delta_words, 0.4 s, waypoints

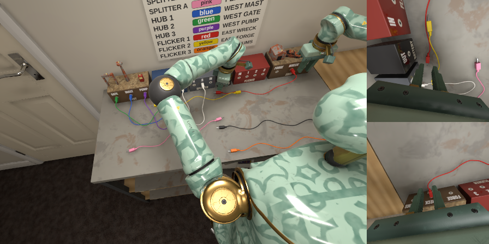R 465 586 583, -1 100 7, -99 0 -13, 22. L 109 620 552, -8 98 15, -24 13 -96, 21. Base. Camera 692, -8 86 51, 100 9 0

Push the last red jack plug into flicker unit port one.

R right 0 L right 4 down 23 away 3 ccw 9 tipright 1 B500500500
